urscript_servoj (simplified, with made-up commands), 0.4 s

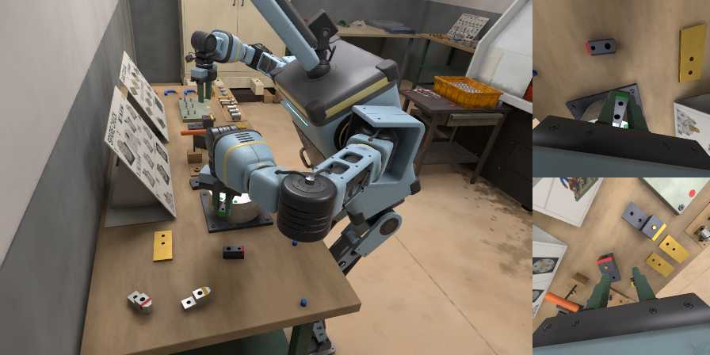R joints 114 85 -66 120 99 -107 78, 379 -433 183, 0 -1 -100, -67 -74 0, 39. L joints 122 43 -94 122 -89 87 -41, 420 161 84, 0 -1 -100, 87 -50 0, 20. Torso joints 380. Base. Camera 563 896 661, -28 -80 -53, -95 29 8
right: servoj([1.9973, 1.4882, -1.1589, 2.1001, 1.7299, -1.8621, 1.3640])
right: rq_move(165)
left: servoj([2.1351, 0.7542, -1.6350, 2.1352, -1.5464, 1.5226, -0.7104])
left: rq_move(209)
set_torso([0.380])
set_base([0.000, 0.000, 0.0000])

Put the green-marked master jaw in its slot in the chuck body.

left: servoj([2.1351, 0.6970, -1.6298, 2.1560, -1.5487, 1.5296, -0.6408])
left: rq_move(220)
